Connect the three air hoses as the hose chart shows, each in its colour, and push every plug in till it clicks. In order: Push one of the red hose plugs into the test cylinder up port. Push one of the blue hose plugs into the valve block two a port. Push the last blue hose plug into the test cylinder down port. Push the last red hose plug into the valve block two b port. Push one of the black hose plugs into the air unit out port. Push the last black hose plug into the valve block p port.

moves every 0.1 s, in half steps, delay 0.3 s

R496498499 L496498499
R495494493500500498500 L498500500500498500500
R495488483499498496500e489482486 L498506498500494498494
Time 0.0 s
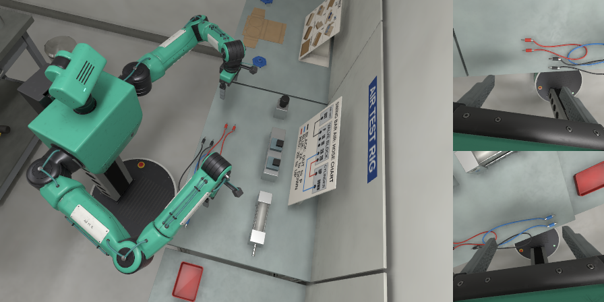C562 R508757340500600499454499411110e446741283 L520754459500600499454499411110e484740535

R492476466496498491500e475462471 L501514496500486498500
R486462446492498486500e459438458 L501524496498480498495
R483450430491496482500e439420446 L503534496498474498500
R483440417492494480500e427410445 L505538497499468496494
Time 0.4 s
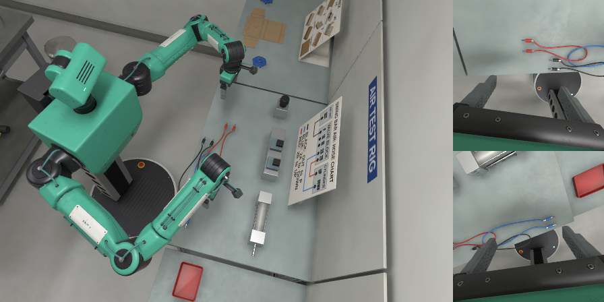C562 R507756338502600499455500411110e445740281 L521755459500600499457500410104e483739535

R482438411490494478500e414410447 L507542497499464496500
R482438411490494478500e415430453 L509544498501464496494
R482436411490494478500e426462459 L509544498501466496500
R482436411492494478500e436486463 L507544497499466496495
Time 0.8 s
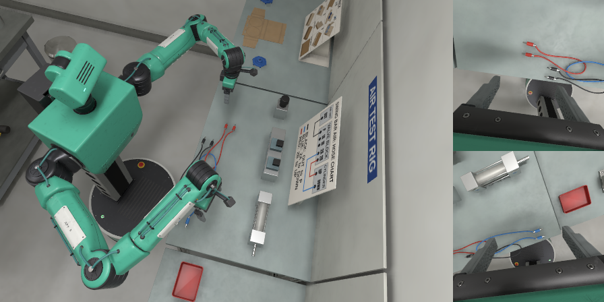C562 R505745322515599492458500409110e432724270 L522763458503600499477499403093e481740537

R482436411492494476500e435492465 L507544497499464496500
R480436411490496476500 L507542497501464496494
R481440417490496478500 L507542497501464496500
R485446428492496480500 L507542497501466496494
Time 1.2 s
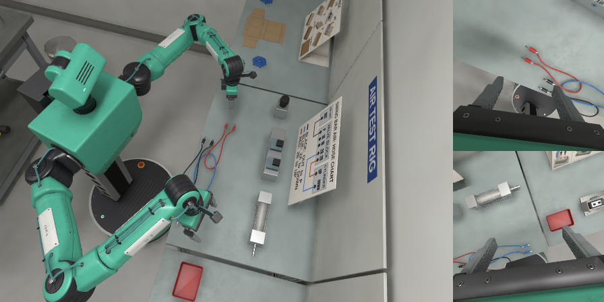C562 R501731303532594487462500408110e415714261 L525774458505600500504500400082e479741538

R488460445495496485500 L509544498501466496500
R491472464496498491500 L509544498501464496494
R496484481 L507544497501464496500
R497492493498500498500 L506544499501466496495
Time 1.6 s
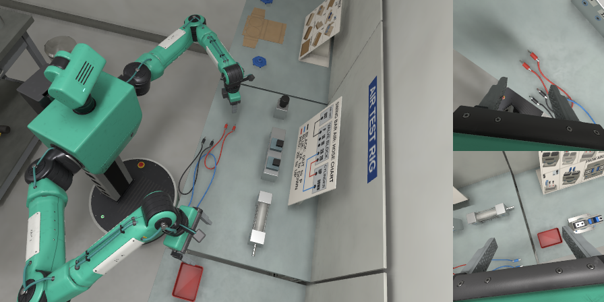C562 R498719286547586483465500406110e402713254 L527783457507600502530500405070e479742538

L508544500503466496500
L506542499503464496494
L507542497503464496500
L507542497501466496494
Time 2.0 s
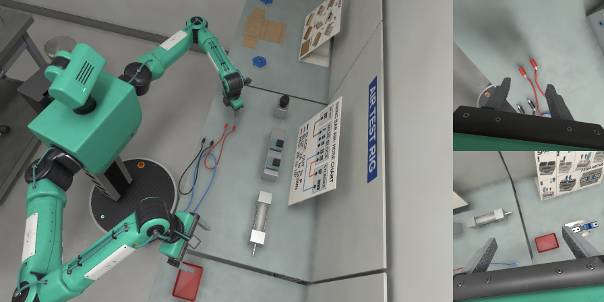C562 R498717283550585482466500406110e398713253 L529793457508600505554500416059e481744537

L507544497502466498500
L506544499502466498495
L506544499503464496500
L505542497503464496496
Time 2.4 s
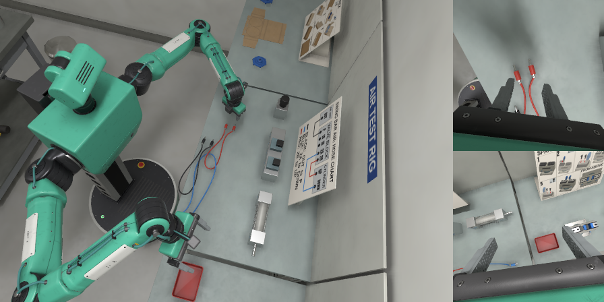C562 R497717283550585482466500406110e398714253 L531803456508599509575500433047e483746535

L504540499502468498500
L504536499502472498500
L502526498502478498500
L502516498500486498500
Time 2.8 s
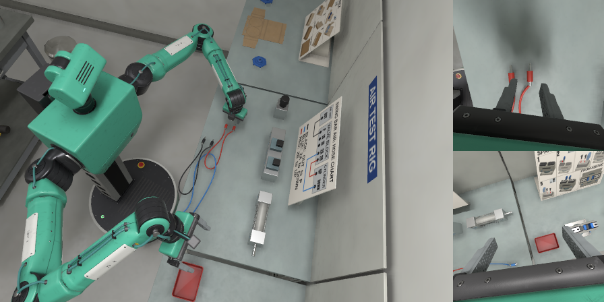C562 R497717283550585482466500406110e398714253 L533813456506599513590500456038e486750532

L500506500500492500500
L498500500500496500503
hold
L498498500500502500497
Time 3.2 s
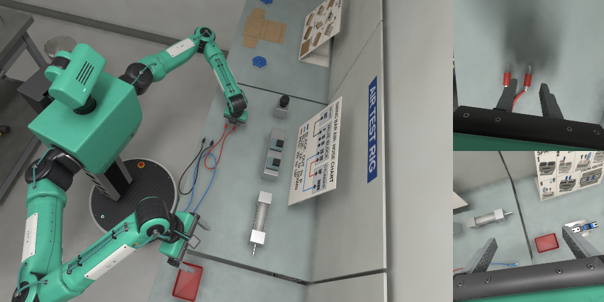C562 R498717283550585482466500406110e398714253 L534819456505599515595500469038e488752530

hold
hold
hold
hold
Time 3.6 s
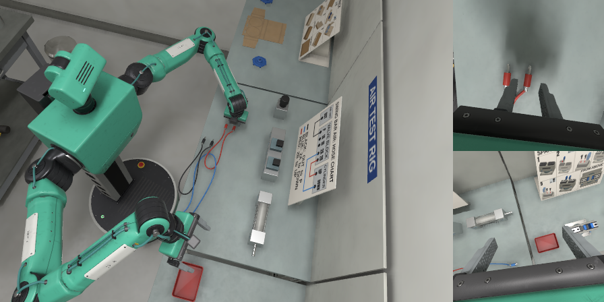C562 R497717283550585482466500406110e398714253 L534819456504599515595500470036e489752530

R494498499 L496496499
L494496499
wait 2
L498500500500500498503
L498508500
L498518498500500500492
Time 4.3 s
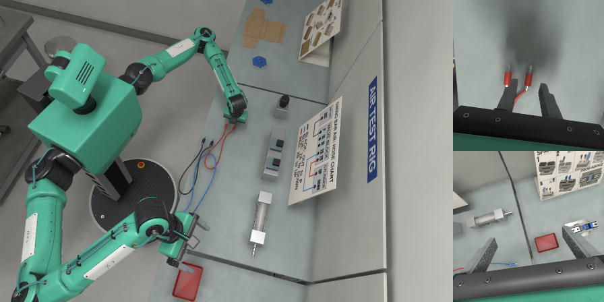C562 R497717283550585482466500406110e398714253 L533819456504599515595500469036e488752530

L498532498e507506493
L498544498e510504492
L498544498e508512491
L498538498e505514495
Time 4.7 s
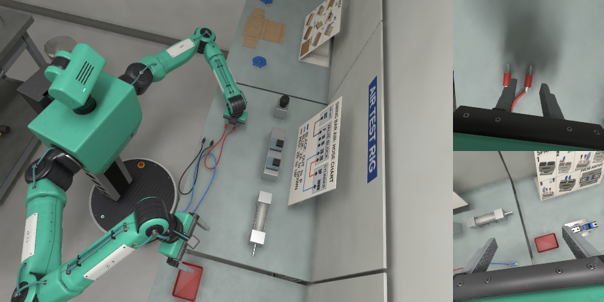C562 R497717283550585482466500406110e398714253 L533821456505599515595500469031e489753530

L498526500
L498514500
L498504500498500500503
hold
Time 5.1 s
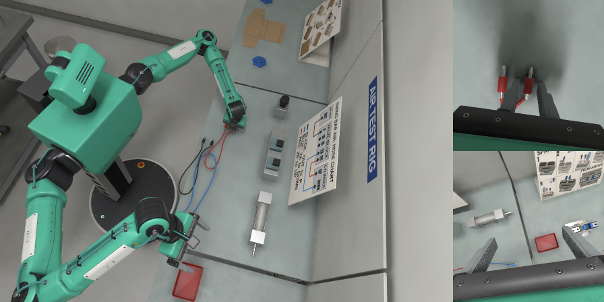C562 R497717283550585482466500406110e398714253 L533830455505599515595500469030e490755528

L496502501500500500497
hold
hold
hold
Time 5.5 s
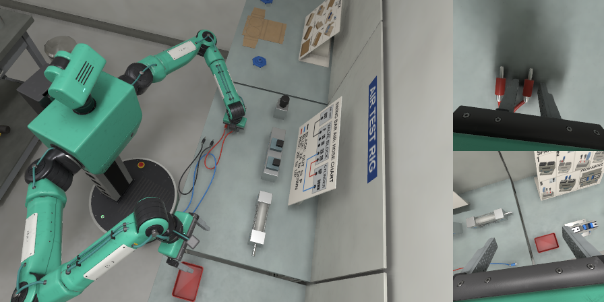C562 R497717283550585482466500406110e398714253 L534832455505599514595500470032e490755528

L498502500500500500470
hold
hold
hold
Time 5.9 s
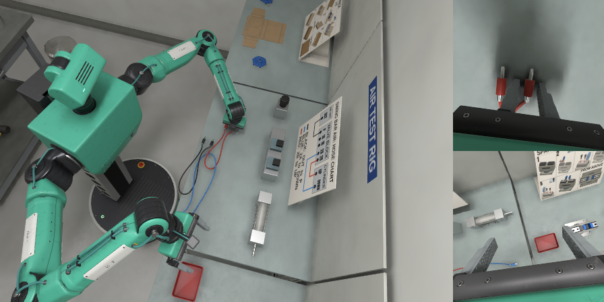C562 R497717283550585482466500406110e398714253 L533832455505599515595500470029e490755528

hold
hold
L498494500
L498484500
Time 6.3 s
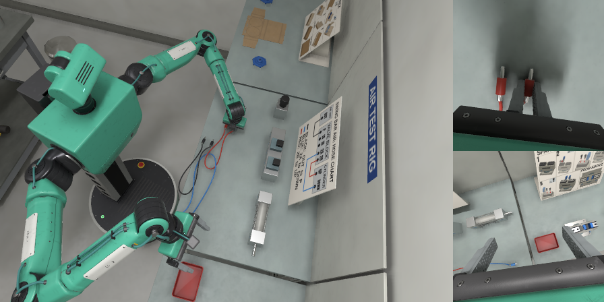C562 R497717283550585482466500406110e398714253 L533832455505599515595500470014e490755528

L499468496500504498500
L500456488502510498500
L500454478502518500500
L500458469502524500500
L502460468502526498500
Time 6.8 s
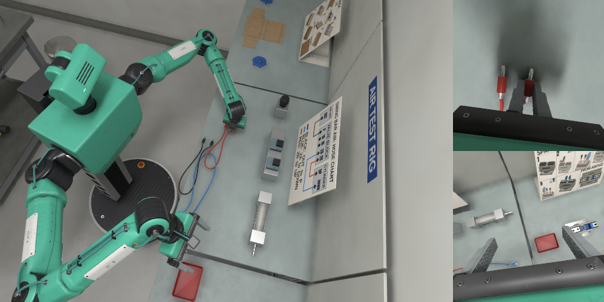C562 R497717283550585482466500406110e398714253 L534829455505599515595500468014e490754529

L502462468502524498500
L501470476502520498500
L499482484502512500500
L500492492500506500500
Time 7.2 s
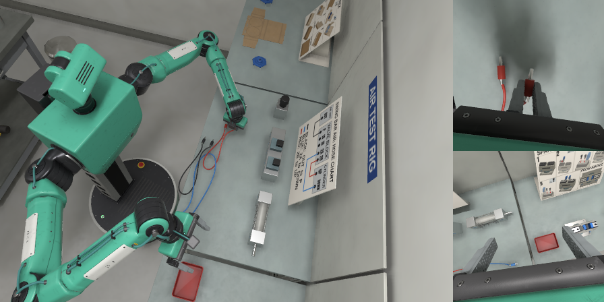C562 R497717283550585481466500406110e398714253 L534820449508598515589500454014e493754526

L498496498
hold
hold
L498498489500504500500
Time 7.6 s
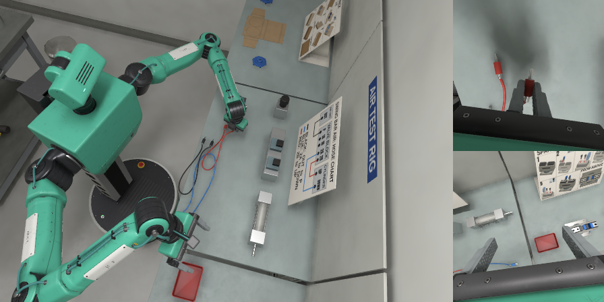C562 R497717283550585482466500406110e398714253 L535816445510598515583500445014e495754524

L501498476500508500500
L502498456502516498500
L504496438502524498500
L503496419502530498500e547516438
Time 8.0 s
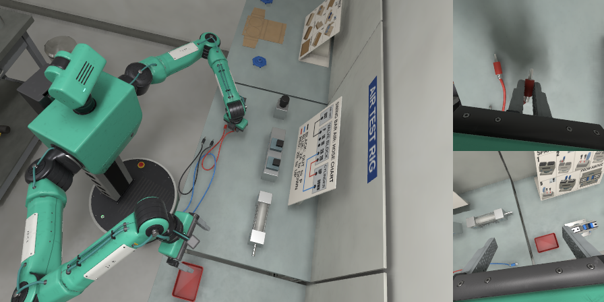C562 R497717283550585481466500406110e398714253 L535816445510598515583500444014e495755523

L505498409503534496500e548516430
L506498403501536496500e548516422
L504498403501536496500
L506496405501536496500
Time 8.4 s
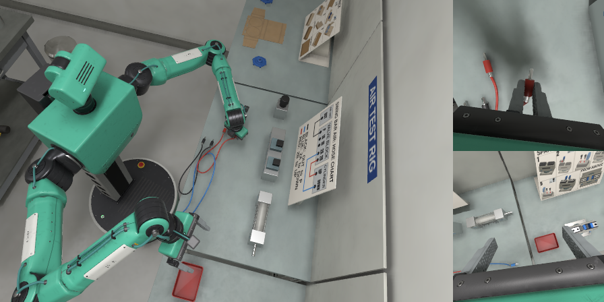C562 R497717283550585481466500406110e398714253 L536815434513598515574500433014e503758514

L506496405501536496500
L506498405501534496500
L506498405501534496500e528504416
L506496403501536496500e526498417
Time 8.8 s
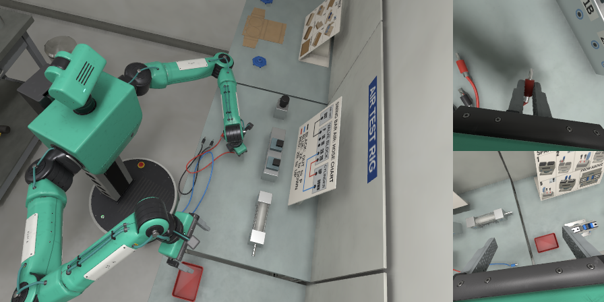C562 R497717283550585482466500406110e398714253 L537816414519597512554500416014e512761497

L504496403501536496500
L504498405501536496500
L506498405499536496500
L507498408499536496500
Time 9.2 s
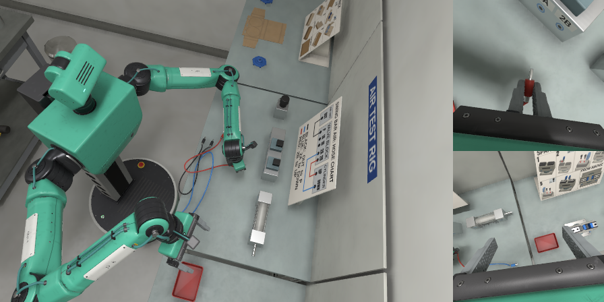C562 R497717283550585482466500406110e398714253 L539815390525597507527500404014e518762480

L508502414499534496500
L514512429498532498500e503498443
L518522446498528498500
L522526468498520498500
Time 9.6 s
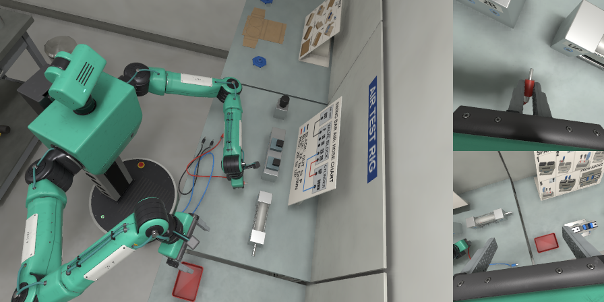C562 R497717282550585482466500406110e398714253 L540815372528596501503500400014e521763463

L521528486498514498500
L517520495
L510510500
L504502501
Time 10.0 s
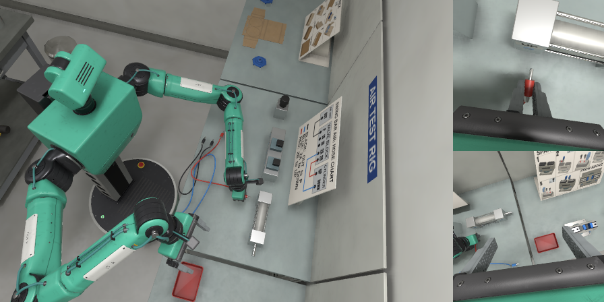C562 R497717282550585482466500406110e398713253 L545820357529596494480500402014e521764454

hold
hold
hold
hold
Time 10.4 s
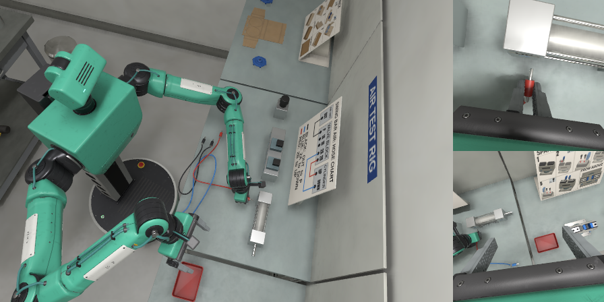C562 R497717282550585482466500406110e398713253 L547823356529595493477500403014e521765453

L499498504
hold
hold
L500498502
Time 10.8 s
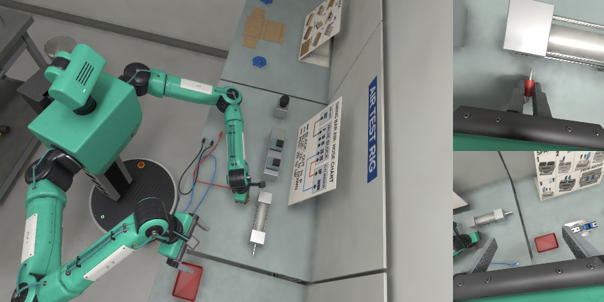C562 R497717282550585482466500406110e398713253 L547823356530595493477500403014e521765453

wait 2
L501498504
L505498507
L510498510
L514498513
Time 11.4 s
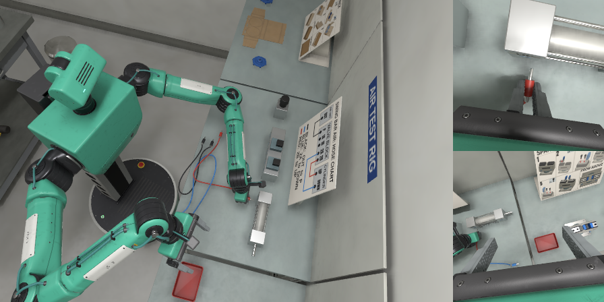C562 R497717282550585482466500406110e398713253 L548823356529595493477500403014e521765453

L516498511
L519498508
L518498501
L519498497
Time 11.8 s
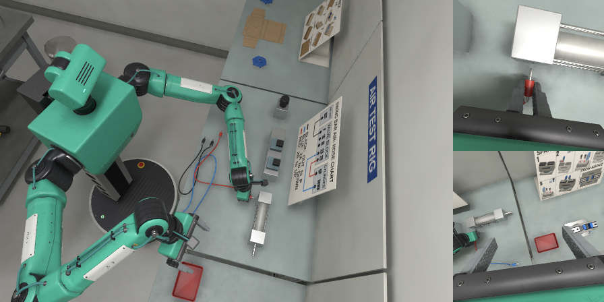C562 R497717282550585482466500406110e398713253 L550823358529595493477500403014e521765455

L519498497
L521500498
L521500498
L521500498
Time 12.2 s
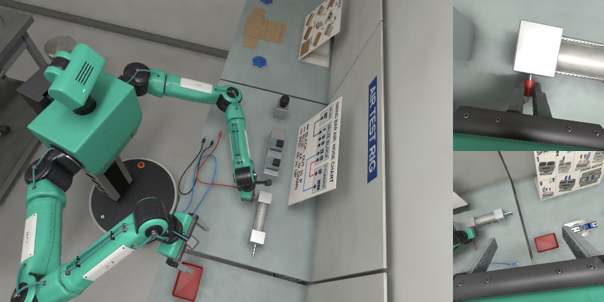C562 R497717282550585482466500406110e398713253 L554823358529595493477500403014e521765454

L521500498
L516500499
L516500499
hold
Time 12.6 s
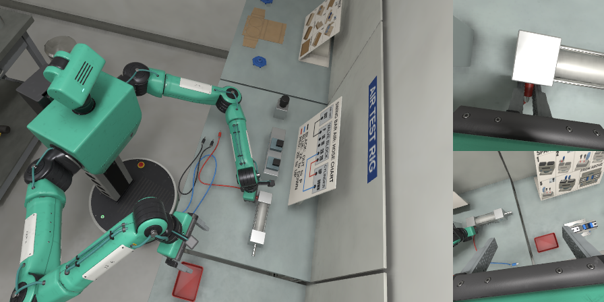C562 R496717283550585482466500406110e398714253 L557823358528596493477500403014e521765453

hold
L510500500499500496500
L502500502
L497500504
L495500503
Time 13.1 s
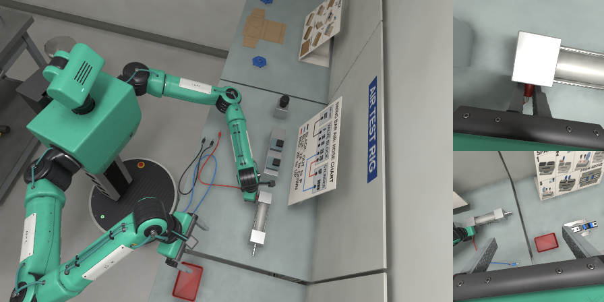C562 R496717283550585482466500406110e398714253 L557823358528596493477500403014e521765452

L493500503
hold
hold
hold
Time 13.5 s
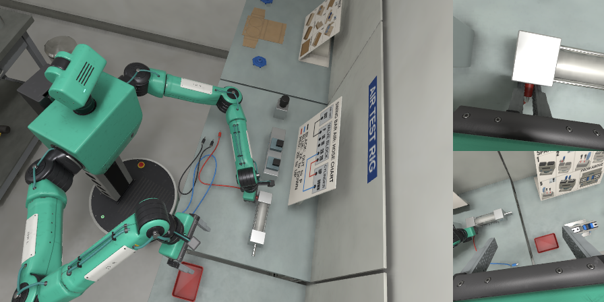C562 R497717282550585482466500406110e398714253 L557823358530595493477500403014e521765453

hold
L493498503500500502515
hold
L495498503500500500500
hold
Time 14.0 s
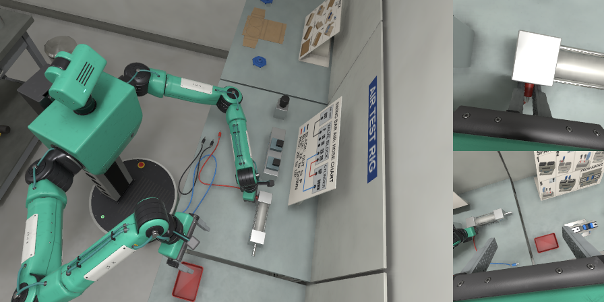C562 R497717282550585482466500406110e398713253 L557823358530595493477500403014e521765453

hold
hold
hold
hold
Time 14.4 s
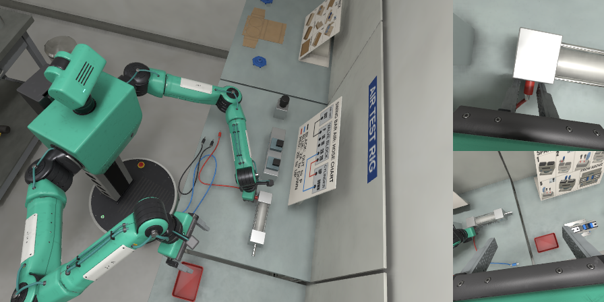C562 R497717282550585482466500406110e398713253 L556823358530595493476500403029e521765454

L495490503e503490496
L491480502500502500500
L483468505500508500500
L471462505500514502500
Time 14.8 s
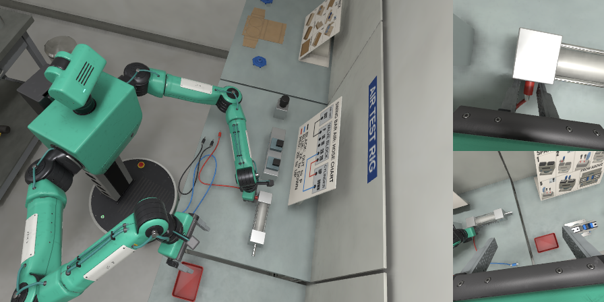C562 R497717282550585482466500406110e398713253 L556823358530595493476500403029e521765454

L459464502502522502500
L450470497502530502504
L443480487502534502500
L439488480502536502500
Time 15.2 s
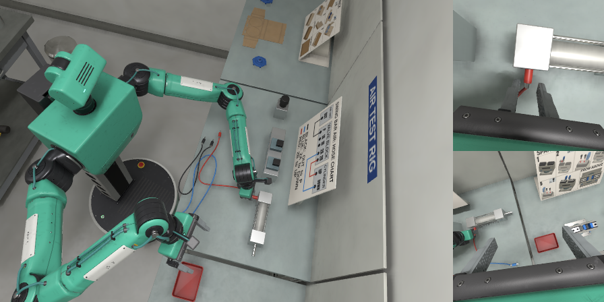C562 R497717282550585482466500406110e398714253 L551816358528595490469500405029e521762456

L437496476502538502500
L436498472501538504500e501496484
L436500472501538504500
L438498472502538502500
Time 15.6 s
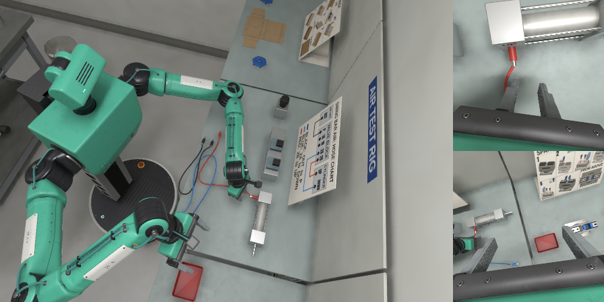C562 R497717282550585482466500406110e398714253 L539813355524596485446500416033e522760457

L436500473504538503500
L436498473504538503500
L438498474502538502500
L438498472502538502504
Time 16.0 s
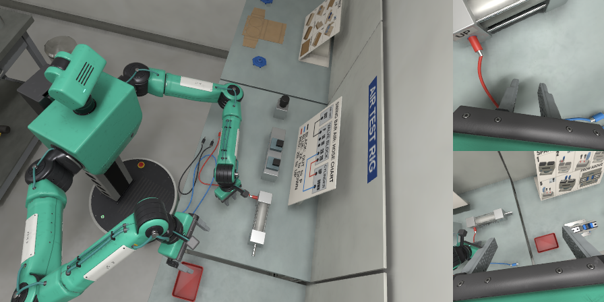C562 R497717282550585482466500406110e398714253 L526813349517597480424500435033e522760454

L438500474502538502500
L436498473502538500500
L438498474504536501500
L438498474504536501500e495496460
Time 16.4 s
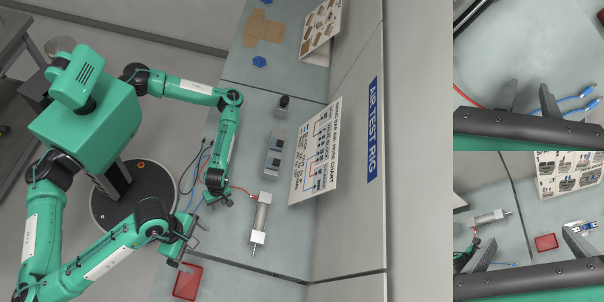C562 R497717282550585482466500406110e398714253 L513813342510597479409500459037e521761448

L438502474502538500500e494496458
L437504476502538500503
L439508478504538501500
L441514480504538501497
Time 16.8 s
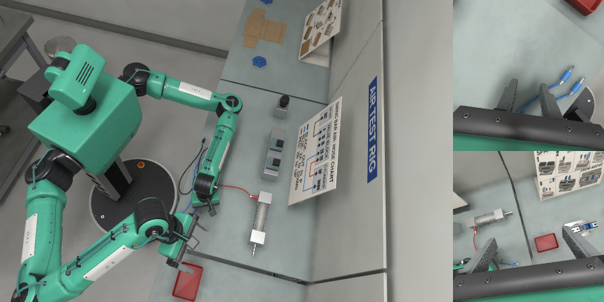C562 R497717282550585482466500406110e398713253 L499813336503598479401500486037e520760440

L448518482502534500500
L456518485502528500500
L467512492502520500500
L480506496500512500500
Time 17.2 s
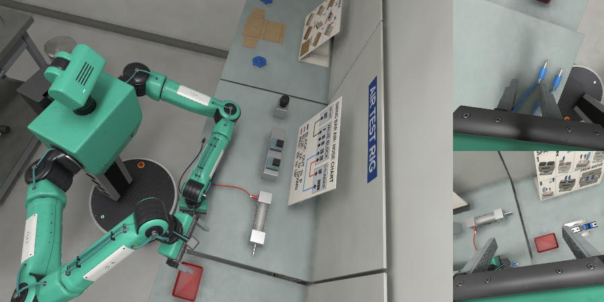C562 R497717282550585482466500406110e398714253 L486816331497598482401500515036e518761431

L490502500500506500500
hold
hold
hold
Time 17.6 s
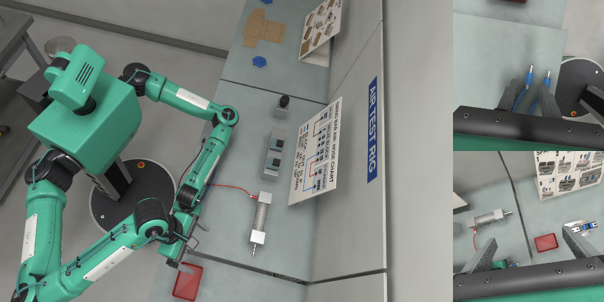C562 R497717282550585482466500406110e398714253 L481818329495598483404500527036e517763426

L500506502498500500503
L500518502498500500494
L499534504
L498542502500498500491
L497542504
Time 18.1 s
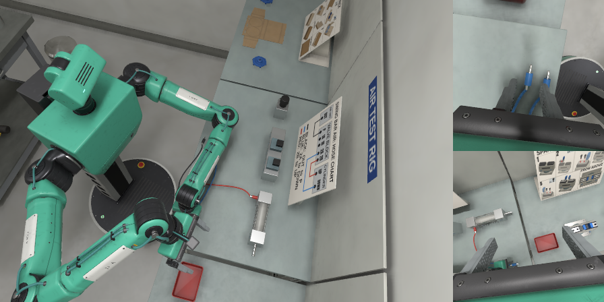C562 R497717282550585482466500406110e398714253 L480820329495598483404500528039e516763425

L498536502
L500526502
L499514504
L499504504
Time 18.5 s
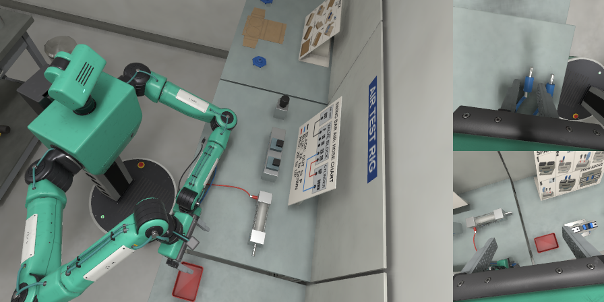C562 R497717282550585482466500406110e398714253 L480829329495598483404500527028e515768426

Le500496498
hold
hold
L500500502500500500472
